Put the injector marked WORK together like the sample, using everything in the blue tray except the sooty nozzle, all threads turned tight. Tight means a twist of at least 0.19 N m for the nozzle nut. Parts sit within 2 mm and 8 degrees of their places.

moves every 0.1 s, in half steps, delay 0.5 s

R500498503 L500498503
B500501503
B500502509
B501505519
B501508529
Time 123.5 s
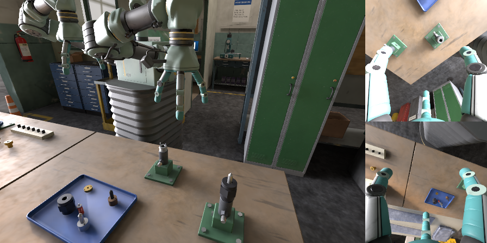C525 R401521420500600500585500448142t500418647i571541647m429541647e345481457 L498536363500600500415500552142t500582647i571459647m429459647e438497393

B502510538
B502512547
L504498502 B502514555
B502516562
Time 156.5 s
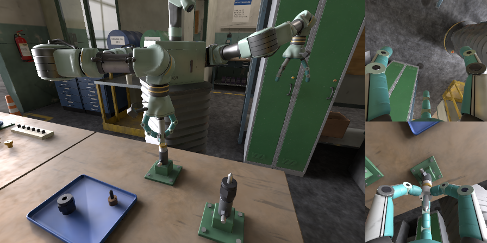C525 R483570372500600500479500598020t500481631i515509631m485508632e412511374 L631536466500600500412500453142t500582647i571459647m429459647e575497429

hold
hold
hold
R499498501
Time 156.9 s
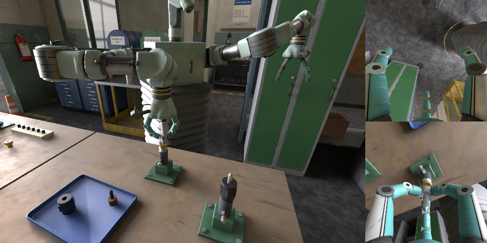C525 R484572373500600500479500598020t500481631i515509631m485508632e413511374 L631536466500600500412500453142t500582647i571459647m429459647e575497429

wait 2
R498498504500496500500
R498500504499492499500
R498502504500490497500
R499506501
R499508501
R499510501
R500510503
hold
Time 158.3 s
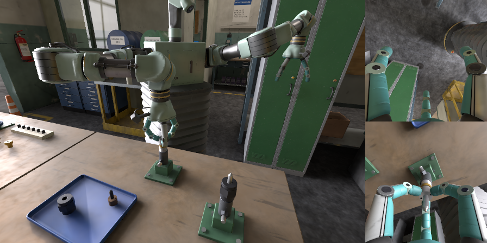C525 R483574373502600500474500597020t500482631i515509631m485508632e412513374 L631536466500600500412500453142t500582647i571459647m429459647e575497429

Rt500499500i501500500m499500500
Rt500498500i502501500m498501500
Rt500497500i502502500m497502500
Rt500496500i503502500m497502500
Rt500495500i505503500m495503500
hold
Rt500498501i503502501m497502500
Rt500500501i501501501m499501500
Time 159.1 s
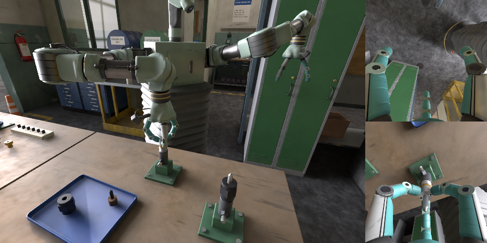C525 R483575373502600500474500597023t500480632i517509632m483509632e412513374 L631536466500600500412500453142t500582647i571459647m429459647e575497429

R500482503t500495501i505503501m495503501
R499460501m495503500
R492428497499502501500
R478400487499506501500t500498500
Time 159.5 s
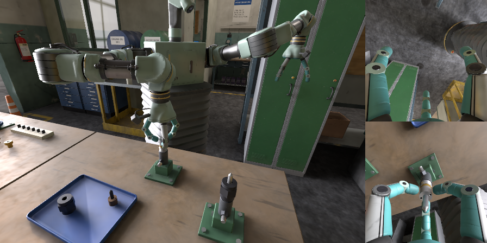C525 R483575373502600500474500597033t500475632i521512632m479512632e412513374 L631536466500600500412500453142t500582647i571459647m429459647e575497429

R449400470499508501500
R415420453501510501500
R386462435501512501500
R368500424501512501500
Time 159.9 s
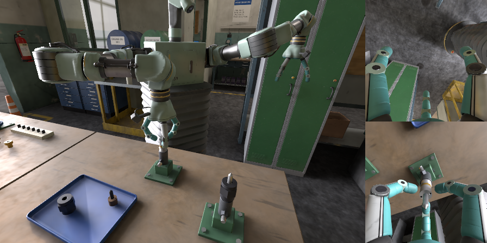C525 R483573373502600500474500597041t500471633i525514633m475514633e412512374 L631536466500600500412500453142t500582647i571459647m429459647e575497429

R362530420500514500500
R364550420499514501500
R369564422499516501500
R373576426499516501500
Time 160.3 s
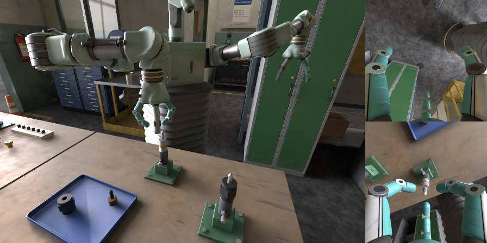C525 R477558368501600500478501598046t500469633i527515633m473515632e406504377 L631536466500600500412500453142t500582647i571459647m429459647e575497429

R374584428499514501500
R379590431499512501500
R389592436497512503500
R401592443497510503500
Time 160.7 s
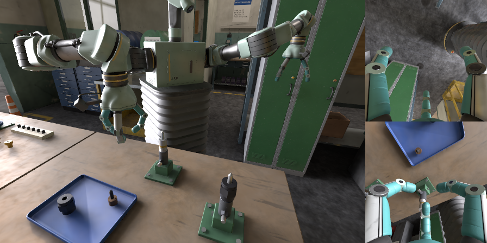C525 R455561355501600501486500599046t500469633i527515633m473515632e391507386 L630536466500600500412500453142t500582647i571459647m429459647e575497429

R425582457499508501500
R449566473
R472544487499504501500
R489524497
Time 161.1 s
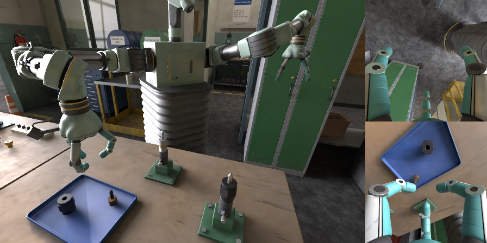C525 R434574342501600501494499600046t500469633i527515633m473515632e383514391 L630536466500600500412500453142t500582647i571459647m429459647e575497429

R497510500
hold
hold
hold
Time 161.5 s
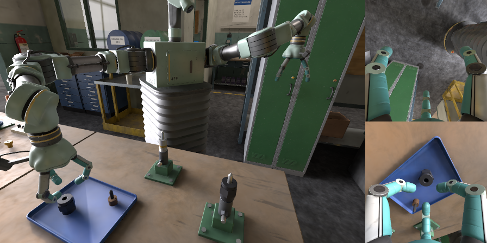C525 R420589334500600501499499600046t500469633i527515633m473515632e382518392 L630536465500600500412500453142t500582647i571459647m429459647e575497429

hold
hold
R503494503
hold
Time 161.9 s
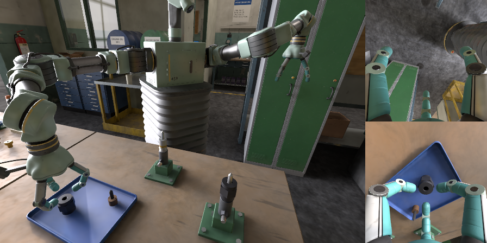C525 R419593333500600500500500600046t500469633i527515633m473515632e382520392 L631536466500600500412500453142t500582647i571459647m429459647e575497429

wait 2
R501498504
R503510503
R503526503e509504492
R503538503e512506489
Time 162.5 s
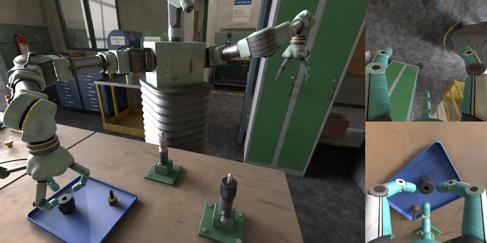C525 R419592333500600500500500600046t500469633i527515633m473515632e382520392 L630536466500600500412500453142t500582647i571459647m429459647e575497429

R501544504
R501538504
R500530503
R500518503
R500510503t500503500i496498500m503498500
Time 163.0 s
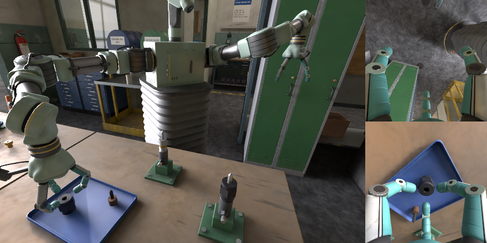C525 R419595333500600500500500600046t500469633i527515633m473515632e382520392 L630536466500600500412500453142t500582647i571459647m429459647e575497429

Rt500509500i495497500m504498500
R503500503500504500500t500509500m504498500
Rt500505500i495497500m504498500
Rt500498500i496498500m504498501
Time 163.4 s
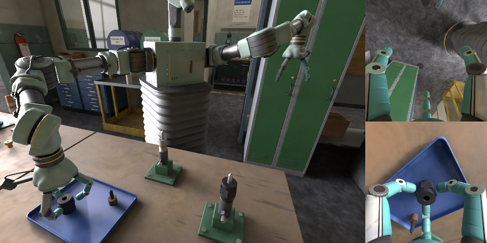C525 R419602333500600500500500600046t500469633i527515633m473515632e383521391 L630536465500600500412500453142t500582647i571459647m429459647e575497429

Ri499500499m504498500
Rt500502498i495497497m503498498
R500498503t500509495i488493492m511494493
Rt500510495i487492492m511494492
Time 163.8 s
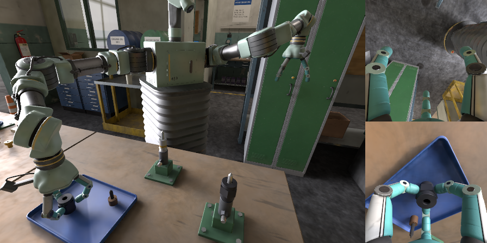C525 R419603333500600500501500600035t500477633i523513633m476513632e384522391 L630536466500600500412500453142t500582647i571459647m429459647e575497429

Ri487493492m512494493
hold
R500494503
Ri488493493m511495494
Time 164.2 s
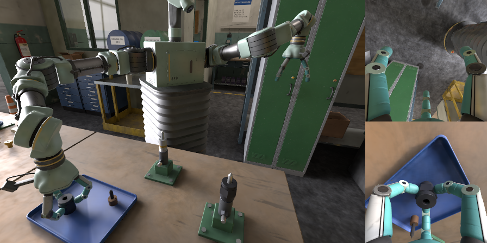C525 R419603333500600500502500600033t500475632i521512633m479512632e384522391 L630536466500600500412500453142t500582647i571459647m429459647e575497429

Rt500507496i489494493m510495494
Rt500507497i489494494m510495495
Rt500506497m509495495
Ri490494494
Rm509496495
R505486506500488500500
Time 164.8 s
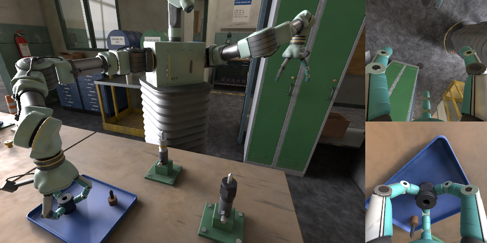C525 R419603333500600500501500600031t500477632i520512632m480511631e384522391 L630536465500600500412500453142t500582647i571459647m429459647e575497429

R516470512500468500500i490495495
R535444525500444500500m508496496
R560418540500424500500
R582396553500408500500
R597388561500394500500t500507496i488493493m511495494
R604386565500380500500t500508496i487492492m512494493
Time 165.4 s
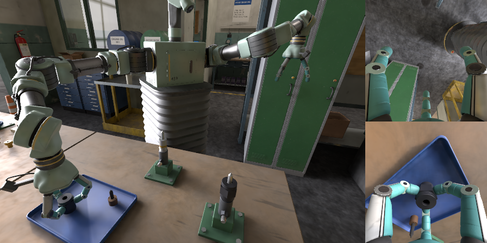C525 R419603333500600500498500600031t500477632i520512632m479511632e384522391 L630536465500600500412500453142t500582647i571459647m429459647e575497429

R607388568500370500500
R608390570500360500500e543446470
R611394570501354501500e554436465
R612398572501350501500
